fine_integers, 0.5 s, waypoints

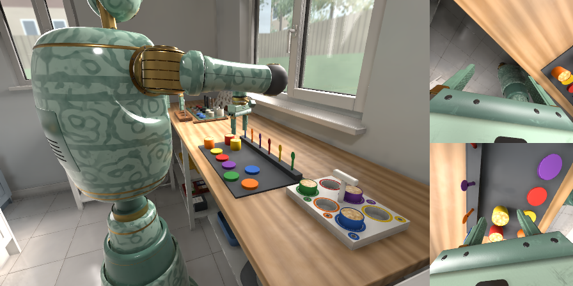R 501 -141 119, -1 1 -100, -100 9 1, 66. L 470 279 187, 0 0 -100, 0 -100 0, 110. Base. Camera -270 -686 419, 69 63 -36, 66 -75 -4
50119,-14110,11863,-21242,23138,138,6631,46967,27878,18737,-31410,-11,13,11000,0,0,0

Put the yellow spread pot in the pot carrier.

51818,-10416,9088,-21949,22360,144,6631,46943,27859,18750,-31418,-11,5,11000,-2,1,-1
